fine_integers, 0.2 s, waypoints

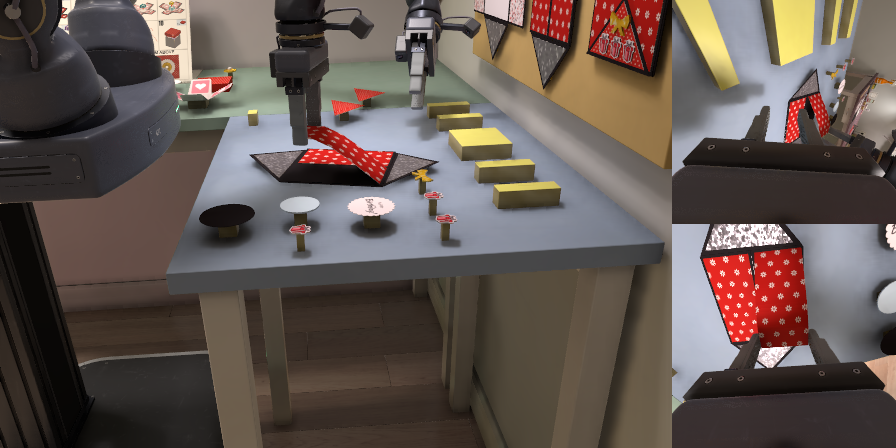R 395 -80 71, 0 0 -100, -28 -96 0, 67. L 586 81 75, -20 -68 -71, -20 -68 71, 40. Camera 399 -920 313, 3 90 -43, 100 -6 -4
39481,-7968,7127,31065,-4434,-8,6718,58614,8104,7509,23350,-3305,-1374,4005

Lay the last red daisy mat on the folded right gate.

38558,-7693,4969,31070,-4417,6,5765,58604,8101,7521,23348,-3306,-1377,4005
